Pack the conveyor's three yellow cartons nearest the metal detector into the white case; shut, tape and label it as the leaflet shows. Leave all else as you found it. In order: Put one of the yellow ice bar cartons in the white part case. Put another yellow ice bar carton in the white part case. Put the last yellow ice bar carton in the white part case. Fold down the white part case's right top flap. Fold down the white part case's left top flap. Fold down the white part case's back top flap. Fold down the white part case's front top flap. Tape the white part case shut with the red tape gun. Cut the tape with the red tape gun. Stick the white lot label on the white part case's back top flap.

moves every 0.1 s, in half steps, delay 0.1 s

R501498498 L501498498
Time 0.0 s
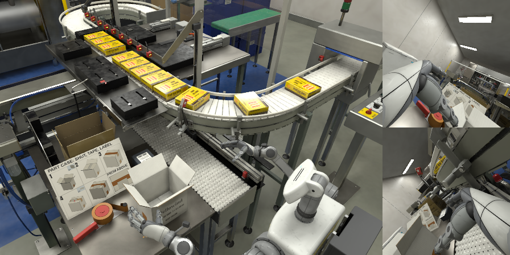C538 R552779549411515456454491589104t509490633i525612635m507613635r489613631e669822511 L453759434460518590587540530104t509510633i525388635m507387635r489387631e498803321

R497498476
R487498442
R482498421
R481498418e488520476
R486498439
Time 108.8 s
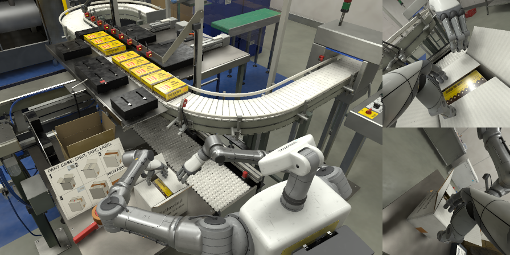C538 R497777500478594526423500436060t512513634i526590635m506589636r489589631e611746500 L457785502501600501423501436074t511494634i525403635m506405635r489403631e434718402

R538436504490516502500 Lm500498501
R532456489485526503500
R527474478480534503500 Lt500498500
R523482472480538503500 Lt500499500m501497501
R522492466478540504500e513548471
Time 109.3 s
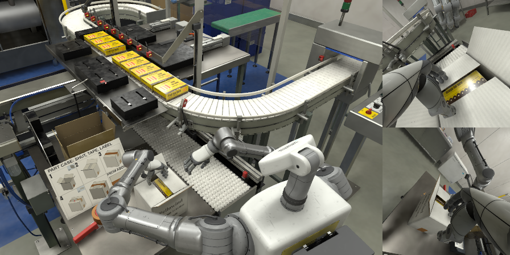C538 R507762499481596519411491456060t512513634i525589635m506589636r489589631e619744502 L457785502501600501423502436072t512492634i525403635m506405635r489403631e434718402

R520496461477542506500 Lt500500499
R518500460475544505500 Lt500501500m500497500
R518500460476546503500
R517502457476546503500
R515502456477546506500 Lt500501500
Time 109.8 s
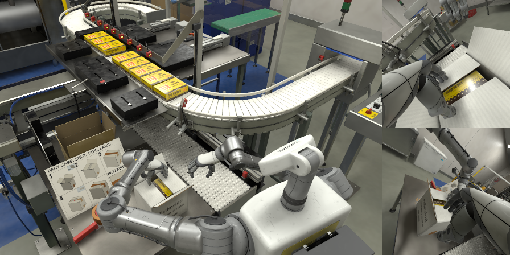C538 R512762488481598505402481499060t512513634i525588635m506589636r489589631e622758493 L457785502501600501423502436073t511493634i525403635m507403635r489403631e434718402

R514502455477544506500
R510500454476544503500 Lt500502500
R503500450476544503500
R497502445476544503500 Lt500502500
R489502438476544503500 Lt500503500m500499500
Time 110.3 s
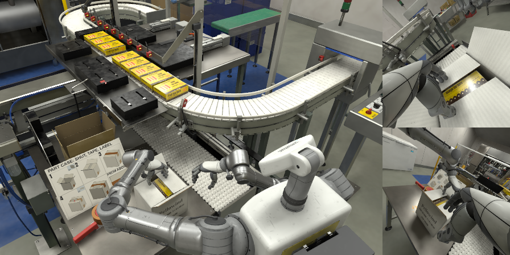C538 R514762475475596491412481544060t512513634i525588635m506589636r489589631e617773477 L457785502501600501423502436074t511493634i525403635m507403635r489403631e434718402

R482502435478544504500e450520457
R479508440480540503500e464502486
R480520452483534503500e479496501
R485540472487522503500e507490517
R490554493e526494520
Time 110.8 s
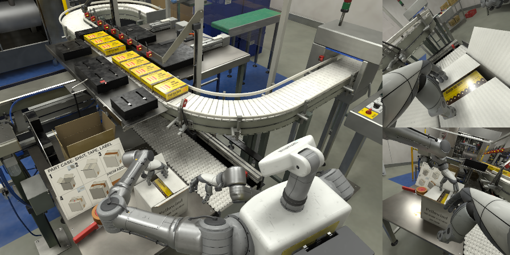C538 R508765460466593483435490575060t512513634i525588635m506589636r489589631e607778467 L457785502501600501423502436075t511495634i525403635m506402635r489403631e434718402

R496540503498502499500e521500508 Lt500502500m500500501
Re508500502
Lm500500501
hold
R499500502
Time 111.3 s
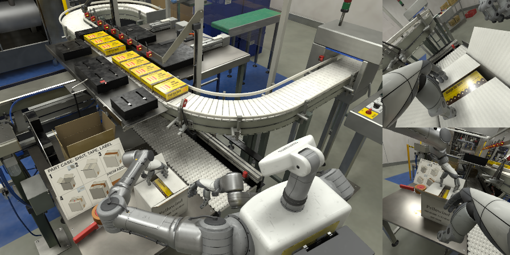C538 R507772460466592483437491577060t512513634i525588635m506589636r489589631e611777469 L457785502501600501423502436076t511495634i525403635m506403636r489403631e434718402

R486502518
R472502537 Lm500501500
R461498550 Lt500500501
R458492553
R457500554m500504500e479476528 L499504497
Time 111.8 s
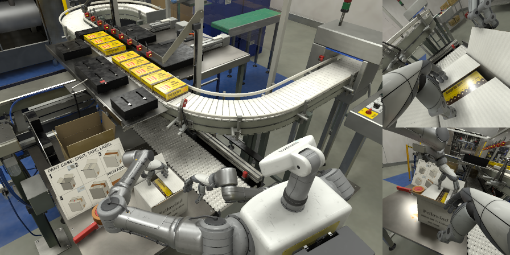C538 R500770468466592484437490577057t512513634i525588635m506584635r489586631e608775472 L457785502501600502423502436076t511496634i525403635m506403636r489403631e434718402

R454516555m500506500r499505500e483478525 Lt500497500i500502500
R455530553e486484518 Lt500487500i500507501m500504500
R459540549m499502501r498501501 Lt501476498i499513500m500507499
R464526545r499499500 Lt501473497i499514499m500508499
R473522536r500499500e494480521 Lt500486498i500506499m500504499
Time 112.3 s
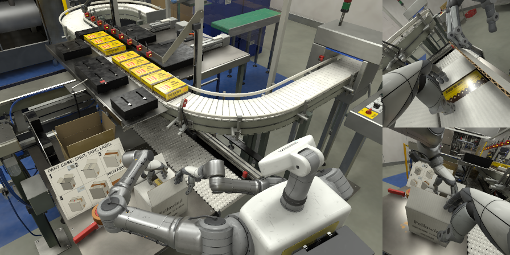C538 R489774482466593484437491577059t512513634i525588635m507588635r489591631e602769477 L456786502501600501423502436055t513481634i524412636m506408635r489403631e434719402

R478526529e501474530 Lt498502500i500498500m500499500
R483534525e503484520 Lt497512502i501493501m500496501
R487540520 Lt498514501i501496501m500503501r500509500
R493540514r500507501 L496500496t497519500i501494500m500501500r500506500
R498526508r499508502 L480486483t496525500i501491500m500497500r500501500
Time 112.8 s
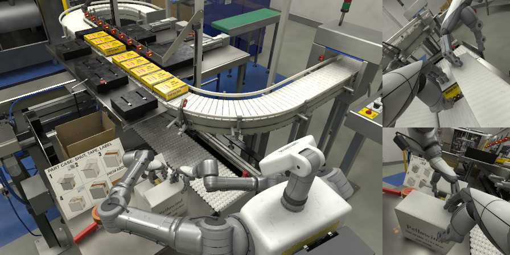C538 R483782488466593483437491577060t512513634i525588635m506590636r489584630e601765481 L457786502502600501423502436048t514475633i525412636m506410635r489408631e434719402

R504512502m500499500r499509502 L464470468t499509501i500502500m500501500r500501500
R505504498r499507501 L464462460502500501500t501496500i500504500m500505500r500505500
R507502499r499506501 L476468454502500501500t502490500i500507500m500505500r500505500
R509502500 L499480448507500504500t501496500i500503500m500505500r500505500
R508502502r498504501 L522492439511500505500t501496500i500504500r500503500e479484431
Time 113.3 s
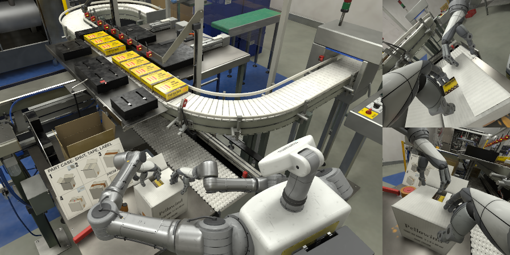C538 R483784489466593483437491577060t512513634i525588635m506589636r489591632e602767481 L449779492500600503423502436057t513486634i525413636m506413635r489413631e430715393

R508502502 L534498432512500506500t500492500i499505500
R509502500r498501500 L536502433512500506500t500499500i500501500
R509502500 L530510450509500505500t499500500i500501500
R508502502r498498500 L520520470t500501500
R508504502r499496500 L511528488502500501500
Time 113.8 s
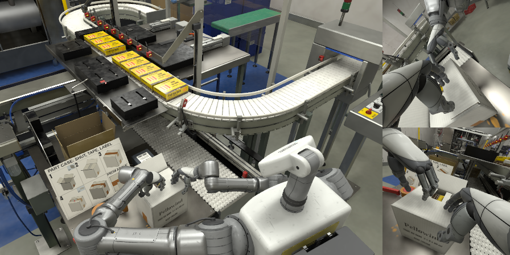C538 R485784489466592483436490577060t512513634i525588635m506589636r489594632e603767481 L457780477495599513423504436050t513483634i525416636m506416635r489415631e425711373

R509498500r499496500 L504530496
R510470503r499495500 L503518499
R506440505r499495500
R496420516r500498500e478460534
R486418529r501500500e469448538
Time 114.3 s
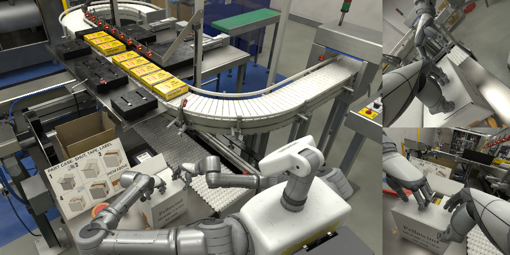C538 R486776491466592483437491577060t512513634i525588635m506589636r488589632e603765483 L457784476494599514423504436050t513482634i525417636m506416635r489415631e426714372

R473424545e461444536
R460436556e457444532
R449458566
R441480573
R437494576
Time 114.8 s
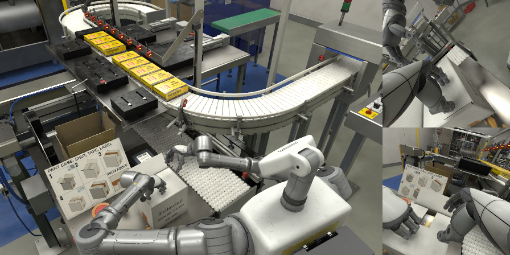C538 R477761503467593482436492577060t512513634i525588635m506589636r489589632e593750492 L457785476494599514423504436050t513482634i525417636m506416635r489415631e426713372

R435500579
R433504578
R436510573 Lt500500501
R450530553
R469550527
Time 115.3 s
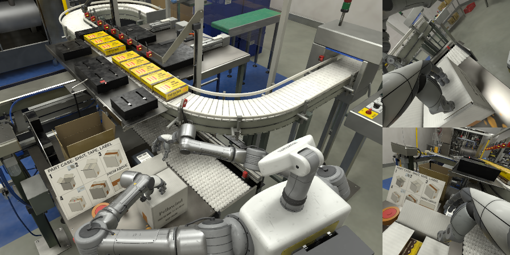C538 R457762526467593482436492576060t512513634i525588635m506589636r489589632e576737492 L457784476494599514423504436049t513482634i525417636m506416635r489415631e426713372

R496550496e494518486
R518538469 Lt500501500
R534516455
R541498445
R545498442m500497499
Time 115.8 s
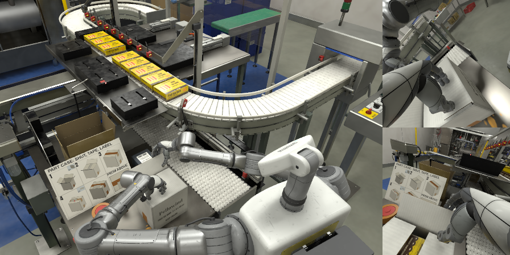C538 R458770521466592483437490577062t512513634i525593635m506591636r489589632e576742489 L457784477494599514423504436050t513482634i525417636m506416635r489415631e426713372

R544500444i500495500
R541508451
R536520455i500496500m500498500e532528494
R529532465
R524538474496498498500 Lt500501499
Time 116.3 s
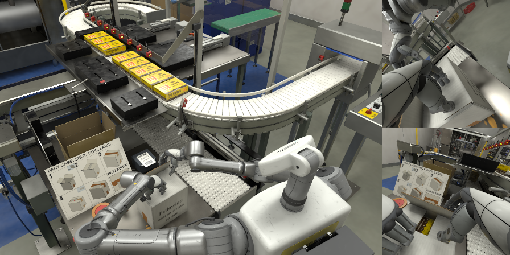C538 R468772508465592484437490577059t512513634i525588635m506590635r489591632e587752488 L457784476494599514423504436049t513482634i525417636m506416635r489415631e426713372

R517544480495500497500r500498499
R514544485496500496500i500501500m500498500
R511542488494500495500i500502500r499497500
R510540489m500498500
R508530493495500497500m500499500 Lt500500501
